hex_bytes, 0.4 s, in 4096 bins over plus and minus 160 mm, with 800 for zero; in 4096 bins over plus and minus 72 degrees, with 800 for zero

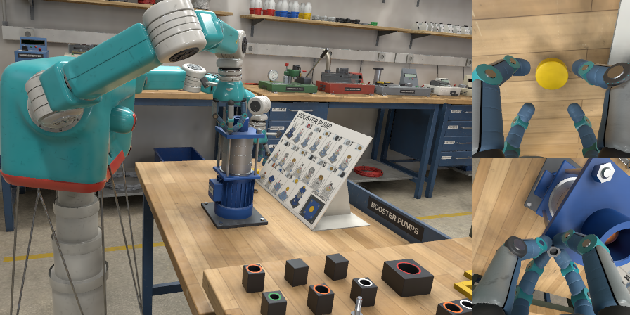R -2 226 1090, 5 99 12, 99 -6 10, 8, tips 0 -8 123, 12 0 123, 0 13 123, -10 0 122. L 101 443 1540, 0 100 0, 88 0 -48, 60, tips 0 37 123, 37 0 123, 0 -36 123, -36 0 123. Base. Camera 498, 2 27 96, 100 -7 0

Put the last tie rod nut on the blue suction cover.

8108008037F8805CD2FFF8007D282284A7E68317FA85984D7B87E683280080080080080080086A800800800800800800800800800800800800800800800
